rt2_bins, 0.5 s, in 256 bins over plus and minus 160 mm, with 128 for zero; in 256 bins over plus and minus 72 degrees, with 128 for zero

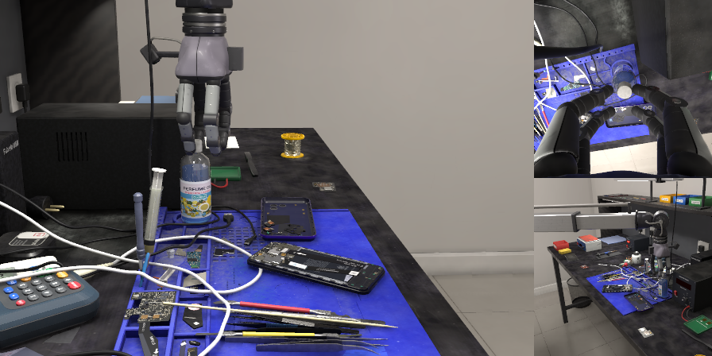R 639 765 903, 0 0 -100, 98 -21 0, 25, tips 18 -20 146, 18 21 147, -18 20 147, -18 -20 147. Camera -198 742 1087, 96 -7 -27, -7 -100 1

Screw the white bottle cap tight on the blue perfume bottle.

0 128 128 128 128 128 128 220 128 128 128 128 128 127 128 124 128 128 133 128
